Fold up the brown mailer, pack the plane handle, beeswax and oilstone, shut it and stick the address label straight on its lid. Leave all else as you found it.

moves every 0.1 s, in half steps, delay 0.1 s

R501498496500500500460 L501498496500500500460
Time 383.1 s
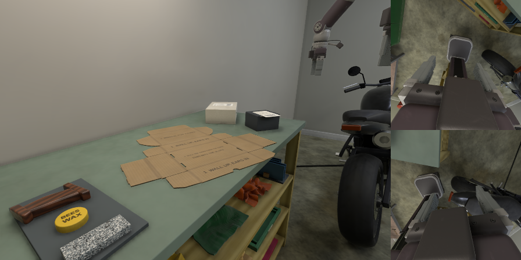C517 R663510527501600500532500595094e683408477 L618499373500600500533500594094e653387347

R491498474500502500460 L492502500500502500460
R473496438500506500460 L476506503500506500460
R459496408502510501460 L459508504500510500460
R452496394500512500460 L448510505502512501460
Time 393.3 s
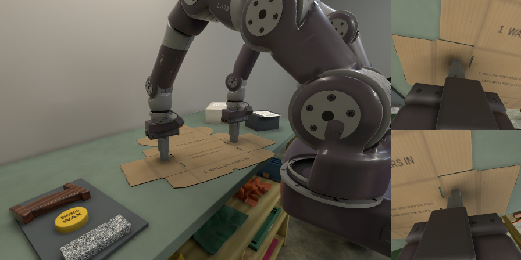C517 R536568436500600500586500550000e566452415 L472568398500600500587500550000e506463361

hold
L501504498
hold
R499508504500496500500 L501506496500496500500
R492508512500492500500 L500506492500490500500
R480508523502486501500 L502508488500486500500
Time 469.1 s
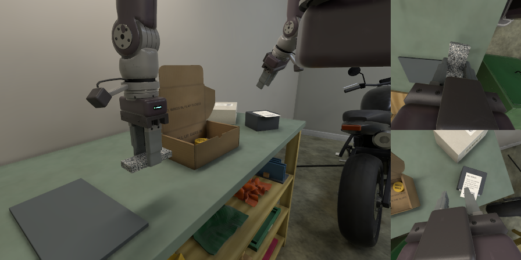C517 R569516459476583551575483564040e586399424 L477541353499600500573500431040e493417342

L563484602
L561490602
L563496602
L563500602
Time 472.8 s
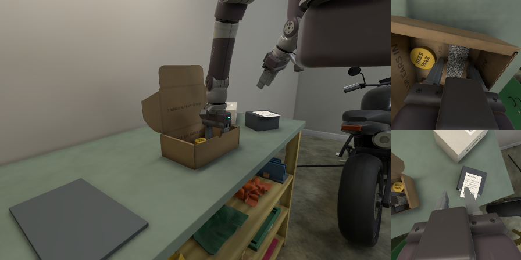C517 R569516459476583551575483564040e586399424 L516567419500600500573501431057e526448387

L499498498
hold
L501492498
L501458498
L499418496
L497394491
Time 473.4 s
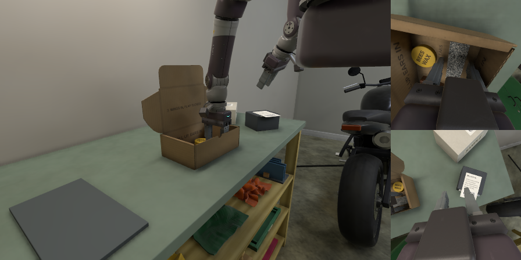C517 R569516460476583550575483564040e586399424 L516558419499600501573501431057e526440386

L491390481498500499492
L472406454
R493498494 L451436425498500499492
R463504485 L438452406498500499491
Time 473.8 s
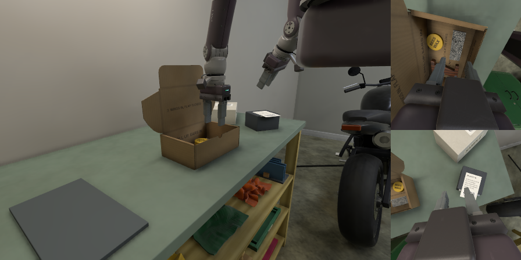C517 R569516459476583550575483564040e586399424 L512540412499600501573501431044e523421377

R431508473 L436460401
R420510468 L434464401
R429508471 L434464401
R458504481 L436462401
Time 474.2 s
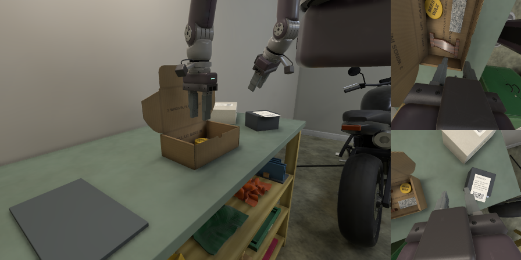C517 R553519454477583551575482563040e573402419 L496531390500600501573501431040e514411364

L438462400
L438462400
L439464403
L443468412
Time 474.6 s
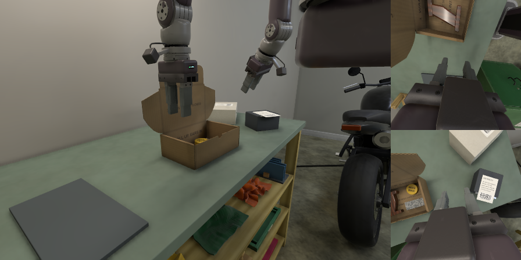C517 R552519453476583551575483564040e572402418 L484524372500600501573501431040e506403349

L453474427
L473484457
L493494483
L501498496
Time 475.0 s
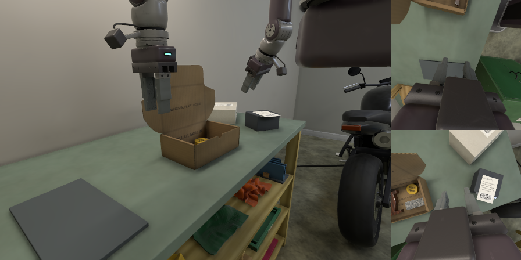C517 R551519453476583551575483564040e572402418 L476520360500600501573500431040e504401343

hold
hold
hold
L502498499
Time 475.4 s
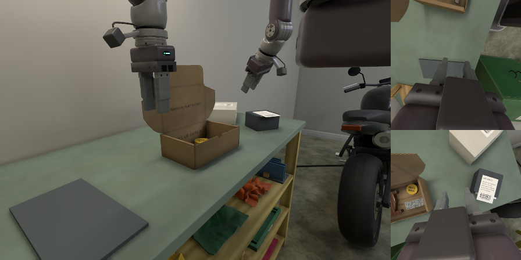C517 R552519453476583551575483564040e572402418 L476520360500600500573500431040e504401343

hold
hold
B496501499
L502500499 B484505494
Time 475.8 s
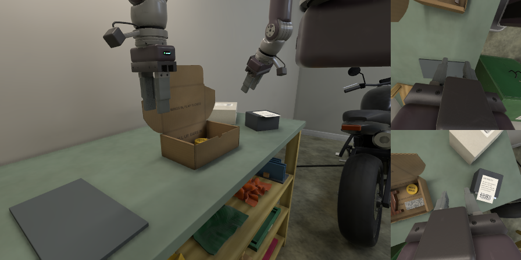C517 R552519453476583551575483564040e572402417 L476520360500600500573500431040e504401342

B470510489
B460513486
B460513487
B470509490
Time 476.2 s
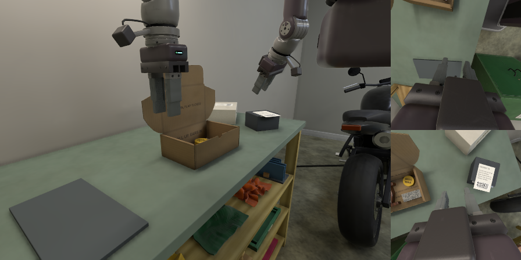C517 R565518440478583552577483561040e583402404 L486519349500600501570501429040e513400332

B485505494
hold
hold
hold
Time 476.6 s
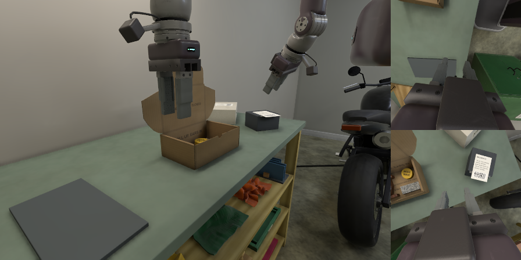C517 R567519438479583552578483560040e585402402 L487520349500600500569500428040e514401330

hold
hold
hold
hold
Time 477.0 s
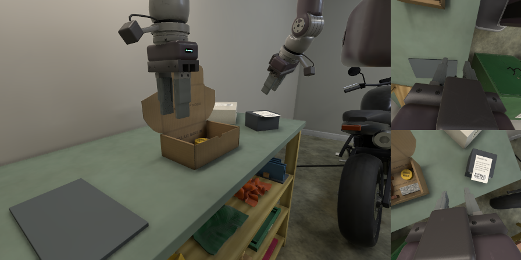C517 R568519437478583552578483560040e586402401 L488520347500600501569501428040e514401329

hold
hold
R491494503512484493500 L489486509512498516500
R484488506525468485500 L477472514525496535500
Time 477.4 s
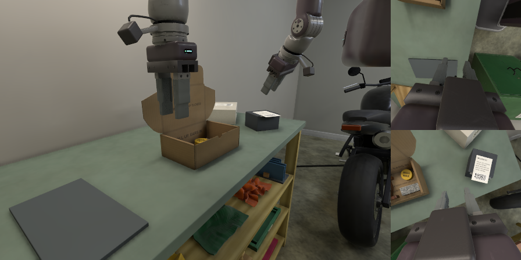C517 R566519438478582553575479563040e585403401 L486519349496600503570505428040e515400329

R479486506533460481500 L466466521532494545500
R475486507537458482500 L457470531534492548500
R470486510537454480500 L445474544538494549500
R467486511537454480500 L436478554538494547500
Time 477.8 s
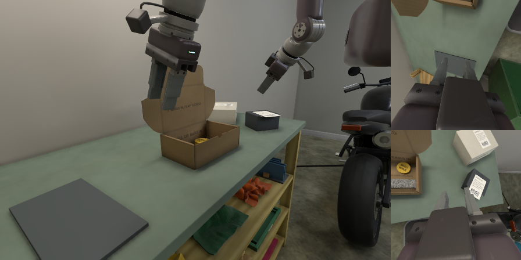C517 R560516440470570565548452574040e580406400 L477513356462589526564546438040e521398325

R468486509537456480500 L427484564541496546500
R471486508537456480500 L421490570540496541500
R471486506535456479500 L433498570531502514500
R471484506535456479500 L453504567521510485500
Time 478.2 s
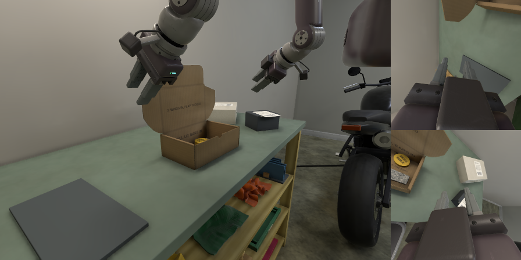C517 R553513442457557570514428568040e578411401 L461511371442567546551574456040e515408329

R474486505534458483500 L476506553510514466500e463506504
R476488503530462484500 L491506537501516456500
R476490503527464485500 L496506526497516455500
R475490505524464484500 L497508524496514457500
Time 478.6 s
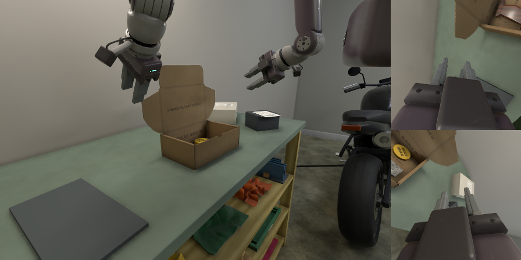C517 R547511443443548567486414549040e578414405 L457513381469578554565559452040e505407331

R472492508519464485500 L496510526497514455500
R466500517498466485500 L498508529497516453500
R461508526471468485500 L500506529497518447500
R462510528455472484500 L502504530496518444500
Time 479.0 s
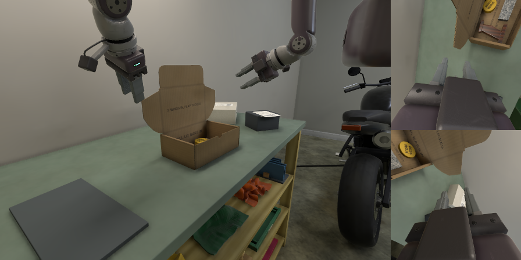C517 R538512448433558546462420546040e584411411 L456515388510584554576529442040e494413334

R466510530446476484500 L500502529494518444500
R470510531446482484500 L498500527496516451500
R476508530450486485500 L499500523497514460500
R477506527454486486500 L501498517501510469500
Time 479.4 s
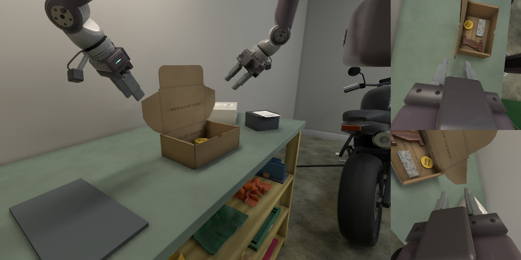C517 R531514454436576512447446566040e586407420 L456515394543577547574500432040e486436337

R476506524454484486500 L504498507501506484500
R477506522454484486500
R476506524452482488500
R475504526448482486500
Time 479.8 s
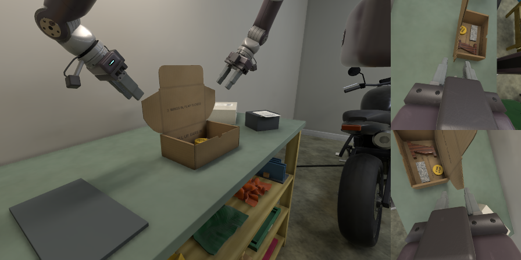C517 R525515459443580481436472572040e583417431 L456515394547575547573497431040e484444337

R479504523451484483500
R482504520460486486500
R488502511471490491500
R496500501484496497500
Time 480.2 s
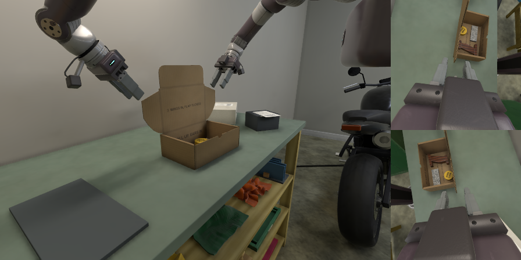C517 R521516465455576452427501569040e580443438 L455515395547575547573497431040e484444337

hold
hold
R502498494
hold
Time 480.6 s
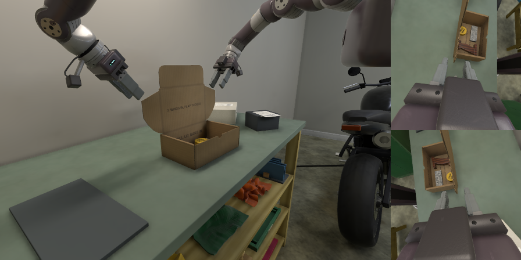C517 R521516464455574451427502569040e580446438 L456515394547574547573498431040e484444337

hold
hold
hold
R504496495 L505496497
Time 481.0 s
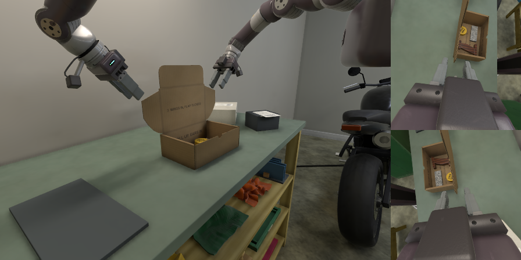C517 R521516464455574450427502569040e580446438 L456515395547574547573498431040e484444337

hold
R504498495 L505496497
hold
hold
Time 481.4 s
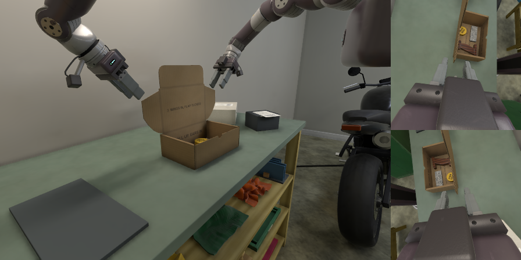C517 R521516464455574450427502569040e580445438 L456515395547574547573498431040e485443337

R495512490500492500497 L509516513502510501500
R489526480500486500500 L517532526502518501496
R484534476500490500497 L524538526502512501500
R482530476 L525532520
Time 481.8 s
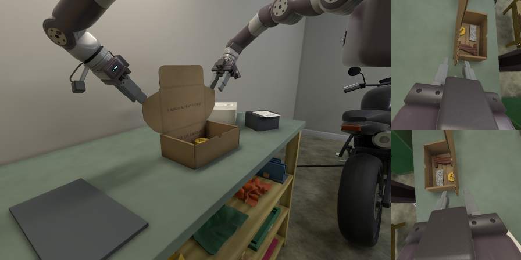C517 R519521461459574448423502564036e578453437 L458521399551574544567498425036e486456340

R488522478 L522520511
R496510484499500502493 L515510505500500500493
R500502492 L508504500
R502500494500502500493 L506502500500500500493
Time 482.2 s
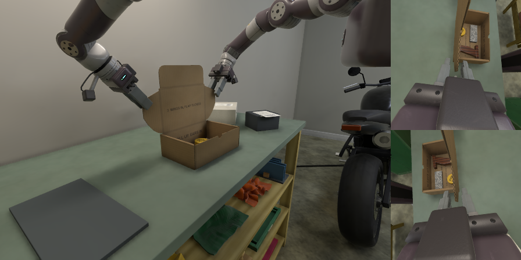C517 R517525459458574447423502564022e576454436 L461524401551574544567498425022e487457342

L505498497
R503498497500500500493 L505496497502500501493
L503496497
R503496497502500501494 L503496497500500500495
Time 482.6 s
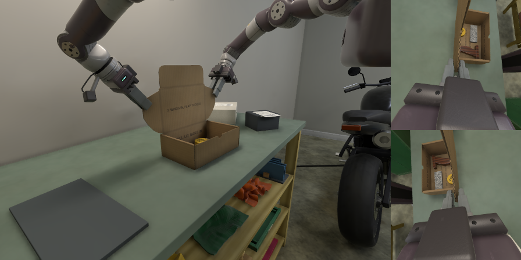C517 R517525459458574447423502564015e576454436 L461524401551574544566499425015e487456342

hold
R503498497500500500497 L505498497500500500497
R503498497
R503498497500502500497 L505498497500498500497
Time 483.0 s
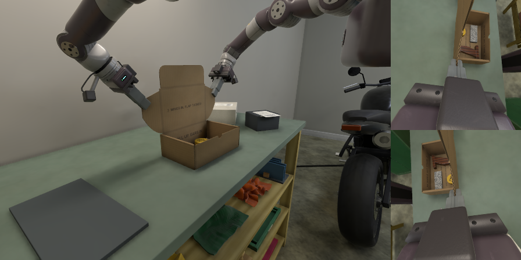C517 R517525459458574448423502564003e576453436 L461524401551574544567499425003e487457342

R507498492501514502500 L509498492501484502500
R512498487503526503500 L517498486503468503500
R518498480503534505504 L524498482505462504504
R520498477505538506500 L524498482507460504500
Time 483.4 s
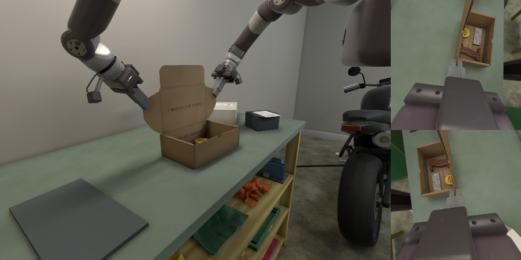C517 R518525457448574457435498576002e578438436 L463524399540574555580502440002e487438340

R520500477506542508500 L526498483509458505500
R518500474505544510500 L528500483509456505500
R519502472503546509500 L529500486511456505500
R515502471503546509500e500482492 L531502488511454503500e528476496
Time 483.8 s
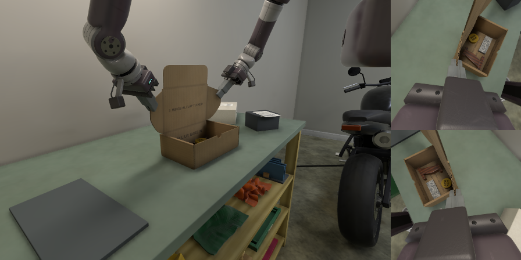C517 R522525452432571481464491593002e581424432 L468525396516570569595509469003e490424337

R512504472502544509500 L528504490510454501500
R507502475498544506500 L526502495507456498500
R502502478496544505500 L523500501505456497500
R499502477494544505500 L520500504506456495500
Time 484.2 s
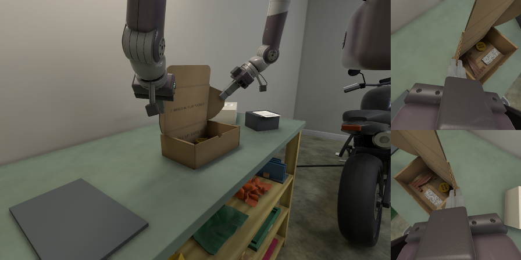C517 R524526446426567508502490599003e579420428 L474526394488567574599509508003e497421339

R497500476494546505500 L519500506506454495500
R494500477494544507500 L521498508506454495500
R494500479494544507500 L521498508506454495500
R492500479494544507500 L520498510507454496500
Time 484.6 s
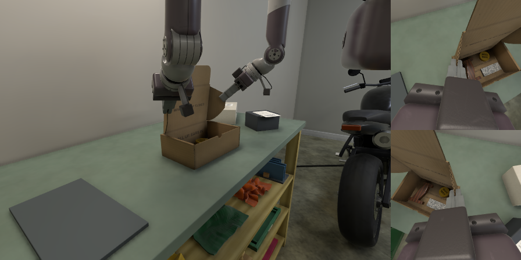C517 R524526442430565528532494594003e571420419 L478526395468565569593505537003e506420346

R487498480494546505500 L517498511507454496500
R487498481496546507500 L516496515506456495500
R486498483496544507500 L514496515506456495500
R486498485496540507500 L514496515505458497500
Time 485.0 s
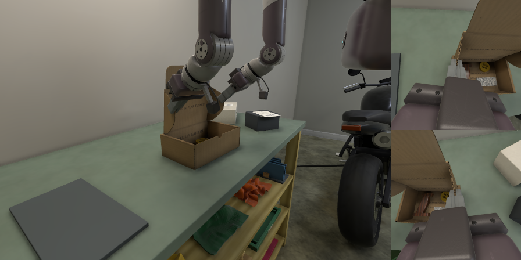C517 R522527438443565550565498576003e561420407 L482526397447565555572500569003e518420355

R488500484498532508500 L513498512506466500500
R494504486503522511500 L513502506510478503500
R502510486510514516500 L513508498516488511500
R509516484518506522500 L518516489520494518500
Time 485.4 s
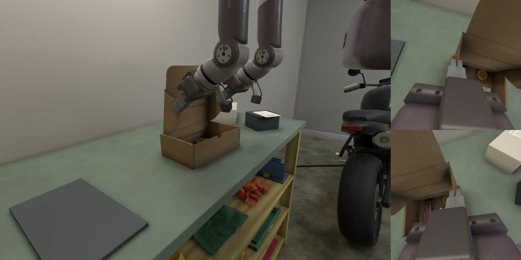C517 R521528436447559560576501565002e555424398 L484527398437559551561497579002e525425361

R514522481523500528500 L520522481524498526500
R516528480526498531500 L522526482527500529500
R516532480526500531500 L522530482529500529500
R515532484525500528500 L517530484525502528500
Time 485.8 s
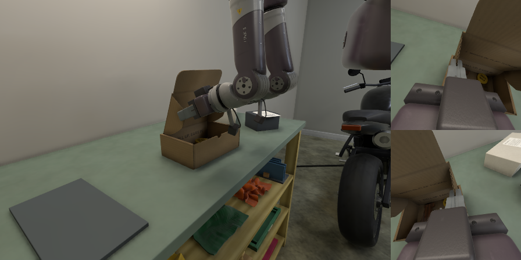C517 R525533432437535570575504566003e550445394 L488533395427534559561494579003e529445365

R513530485524498526500 L515528486522502525500
R508522488516498522500e543572475 L511522491517500520500e508548500
R505514491511500514500 L508514494511500512500
R504506495 L506506495505500506500
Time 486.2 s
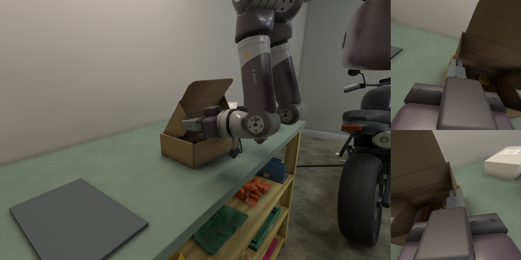C517 R527538430434515573575506566002e555462390 L490538392424515563563492578002e531461365

R501502496499498502500
hold
hold
R501500498499498502527
hold
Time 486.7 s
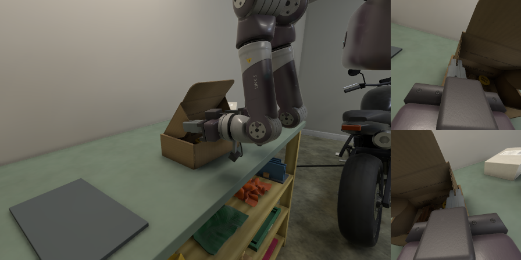C517 R527539430433514573574506567010e555463390 L490538392424514563563492577002e531462365

hold
hold
R512492489500500500525
R536486469502496494500
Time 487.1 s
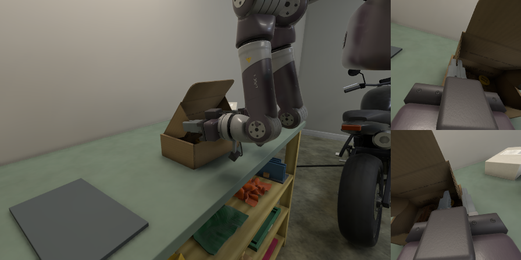C517 R529538428433514573574506567054e555462389 L490538392424514563563492577002e531462365

R553476468508486486500
R552464495516470475500
R547456516520460468500
R541450523520456466500
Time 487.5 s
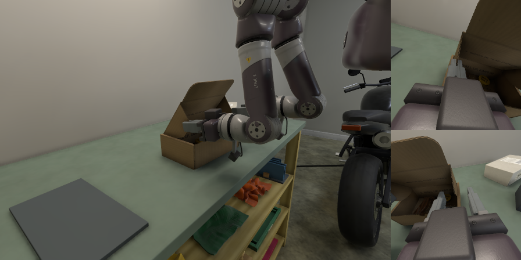C517 R538532427423521561560488579054e562455402 L490538392424514563563492577002e531462365

R529440515520454466500
R508426500520452466500 L502498499
R491416487522452467500
R480408482522452467500
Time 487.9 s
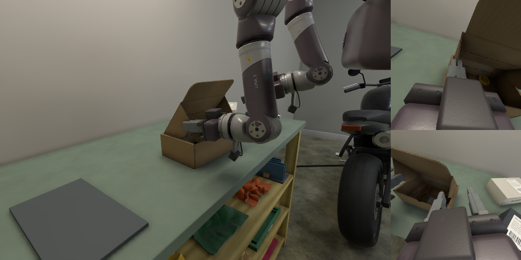C517 R541517428414534537525465590054e579431420 L491538393424514563563493578002e532462365

R477406480521452465500
R475406478521452465500
R462422474520454466500
R434448470520456468500
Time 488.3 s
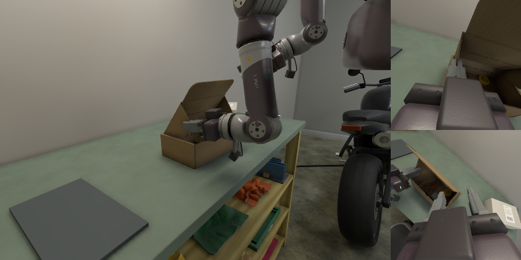C517 R535499423416552514483450585054e588400409 L491538392424514563563493578002e532462365

R410478465517462472500
R394500462514468475500
R391514461513472479500
R393518462512474481500
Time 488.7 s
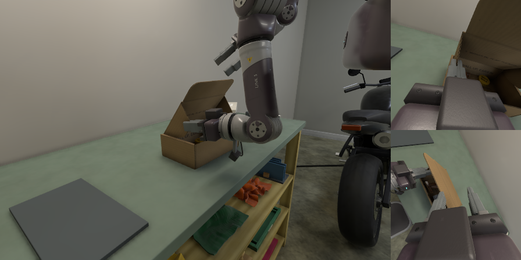C517 R511499415427568500451447569054e579396399 L491538392424514563563493578002e532462365

R408522460511476483500
R444532456508482488500
R480536456504490493500
R506534464
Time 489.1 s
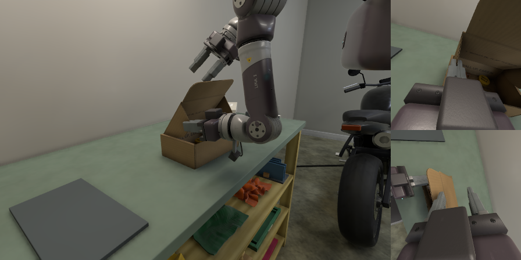C517 R500506407433574496439449560054e569401395 L490538392424514563563493577002e532462365

R520526477
R520526481
R520530483
R517534486
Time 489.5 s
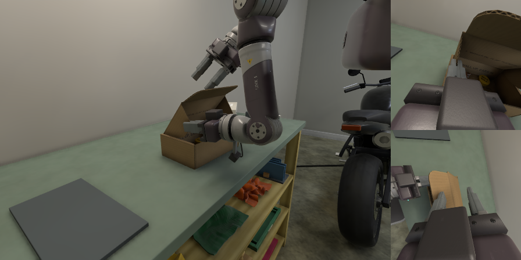C517 R503511404433574496440448560053e568404394 L491538392424514563563493577002e532463365

R512536489
R509536492501498498500
R505536497
R502534501
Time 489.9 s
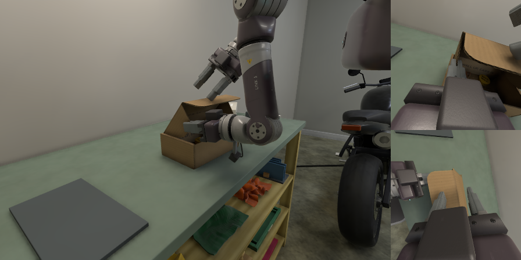C517 R504517403433574496439448560053e565409395 L491538392424514563563492577002e532463365

hold
R508496494
R511482493
hold
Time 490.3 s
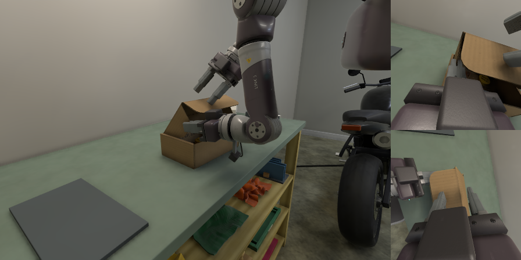C517 R504518403433574496439448560054e565409395 L491538392424515563563493577002e532462365

R503496497
hold
hold
hold
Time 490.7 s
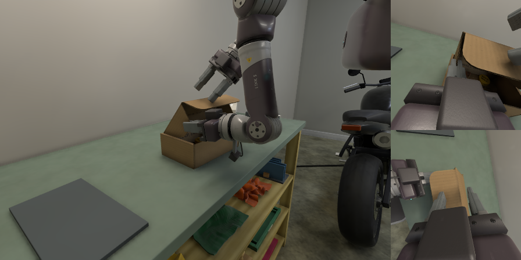C517 R504517402433574496439448560054e565409394 L491538392424515563563492577002e532462365

L501496498501498502528
hold
hold
hold
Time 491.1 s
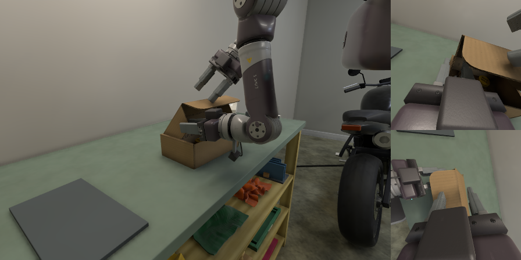C517 R504517402433574496439448560054e565409394 L490538392423514563562493578030e532462365

L510498488498502501500
L530498463494508507500
L529500450485514514500
R502500499 L502504457475522528500
